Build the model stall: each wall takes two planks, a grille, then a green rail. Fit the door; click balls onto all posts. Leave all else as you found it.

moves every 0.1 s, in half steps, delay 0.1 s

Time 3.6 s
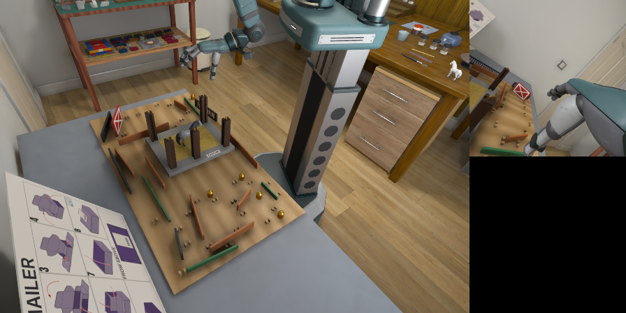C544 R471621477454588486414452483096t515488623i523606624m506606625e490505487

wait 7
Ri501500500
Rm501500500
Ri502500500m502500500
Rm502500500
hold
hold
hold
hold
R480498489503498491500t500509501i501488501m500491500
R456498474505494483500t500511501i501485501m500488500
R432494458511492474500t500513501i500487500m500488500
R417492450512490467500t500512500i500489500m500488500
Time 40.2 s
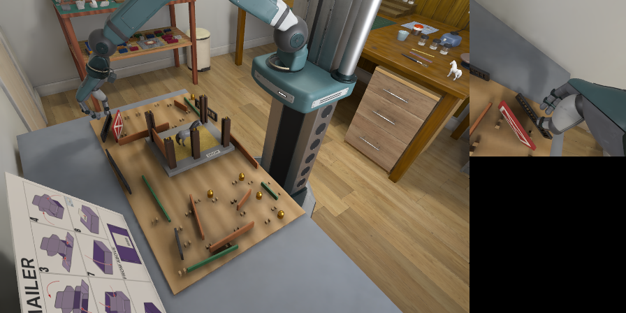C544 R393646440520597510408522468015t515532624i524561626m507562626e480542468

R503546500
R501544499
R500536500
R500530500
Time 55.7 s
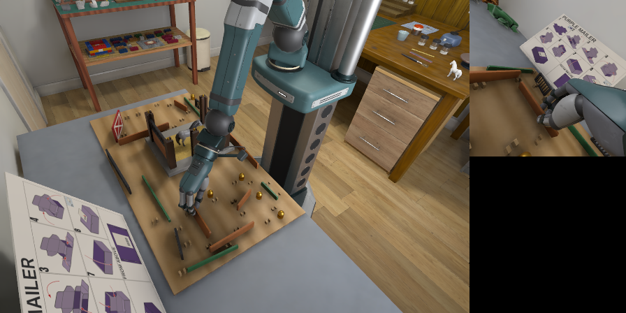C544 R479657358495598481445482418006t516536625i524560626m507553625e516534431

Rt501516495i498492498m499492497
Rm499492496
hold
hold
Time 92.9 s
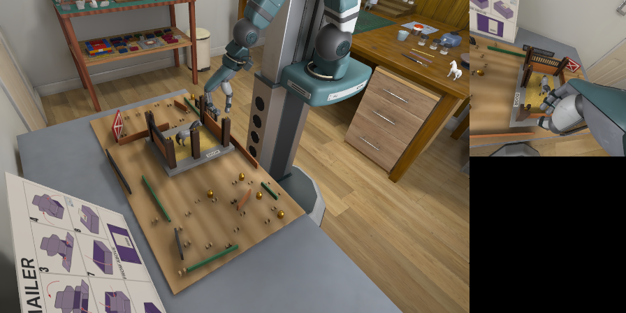C544 R495630433527594480404527501014t515533624i524561625m506561626e562506468

R509476506488566469500
R511476506491566469500
R511478506494564472500
R510478504496560476500
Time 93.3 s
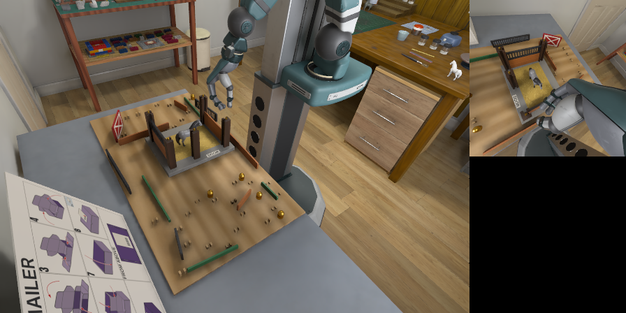C544 R497624433531585457426550544014t515533624i524561625m506561626e565505470

R509482503498550482500
R506488500500536486500
R503494500500520492500
hold
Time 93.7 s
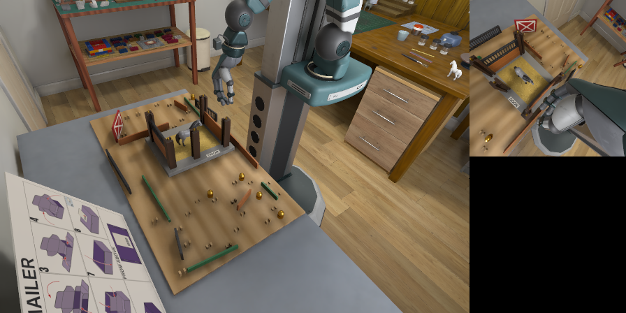C544 R498621433527581448445557561014t515533624i524561625m506561626e566505470

hold
hold
B497500500
B486500500
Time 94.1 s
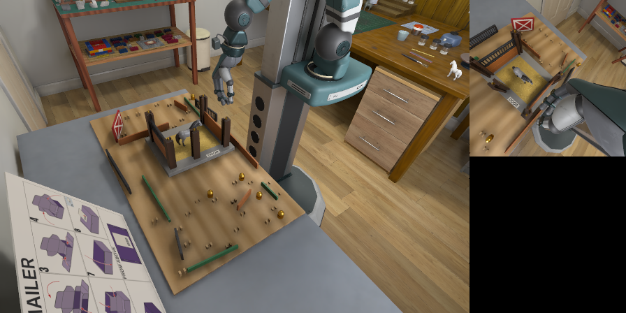C544 R498621433526581448446557562014t515533624i524561625m506561626e566505470

B472500500
B457500500
B447500500
B440500500
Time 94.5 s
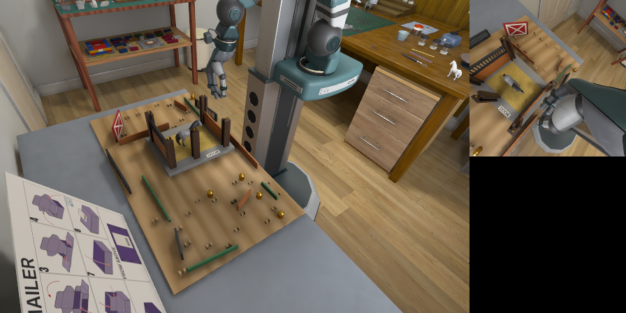C544 R489621446526581448446557562014t515533624i524561625m506561626e556505483

B438500500
B440500499
B447500499
B456500500
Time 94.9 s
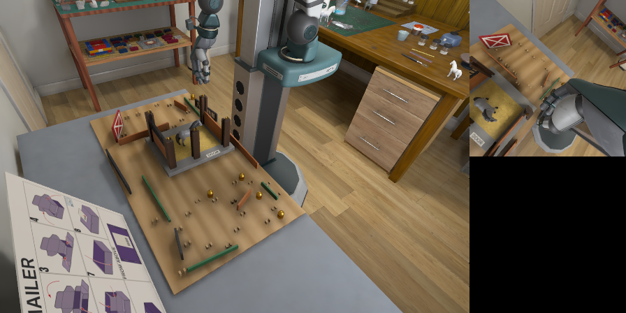C544 R476621464526581447446558562014t515533624i524561625m506561626e545505499

B469500500
B485500500
hold
hold
